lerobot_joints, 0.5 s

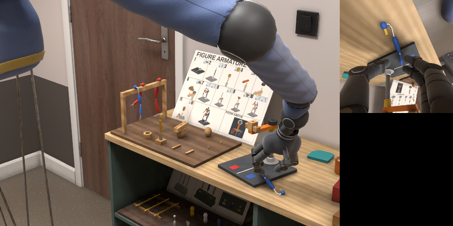R joints 21 74 -53 86 -37 10 -35, 647 -610 61, 34 40 -85, -62 78 12, 32, tips 0 -28 177, 15 26 178, -15 27 178. Torso joints 920. Base. Camera -769 -1289 825, 75 56 -35, 60 -80 -1
{"j1.pos": 21.5, "j2.pos": 73.7, "j3.pos": -53.0, "j4.pos": 86.3, "j5.pos": -36.6, "j6.pos": 10.2, "j7.pos": -34.6, "grip.pos": 21, "thumb_x.pos": 0.0, "thumb_y.pos": -27.7, "thumb_z.pos": 176.8, "index_x.pos": 15.2, "index_y.pos": 26.3, "index_z.pos": 178.1, "middle_x.pos": -15.2, "middle_y.pos": 26.9, "middle_z.pos": 178.0, "t1.pos": 920.1, "forward.pos": 0.0, "left.pos": 0.0, "turn_left.pos": 0.0}

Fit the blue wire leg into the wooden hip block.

{"j1.pos": 17.8, "j2.pos": 75.7, "j3.pos": -52.9, "j4.pos": 87.9, "j5.pos": -32.1, "j6.pos": 9.4, "j7.pos": -32.4, "grip.pos": 21, "thumb_x.pos": 0.0, "thumb_y.pos": -27.7, "thumb_z.pos": 176.8, "index_x.pos": 15.2, "index_y.pos": 26.6, "index_z.pos": 177.8, "middle_x.pos": -15.2, "middle_y.pos": 27.1, "middle_z.pos": 177.9, "t1.pos": 920.1, "forward.pos": 0.0, "left.pos": 0.0, "turn_left.pos": 0.0}
